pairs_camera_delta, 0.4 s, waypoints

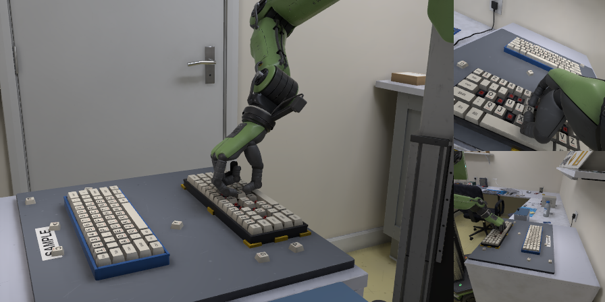R 23 84 896, 9 99 7, -91 11 -39, 4, tips 17 32 107, 18 59 109, 7 43 68, -10 41 61. Base. Camera 364, 1 -96 -28

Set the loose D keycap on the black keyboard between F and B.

position x=-1 y=+2 z=+1 grip=-3 thumb thumb_x=+0 thumb_y=+2 thumb_z=-2 index index_x=+1 index_y=-4 index_z=-3 middle middle_x=+0 middle_y=+0 middle_z=+0 ring ring_x=+0 ring_y=+0 ring_z=+0 | base forward=+0 left=+0 turn_left=+0.0
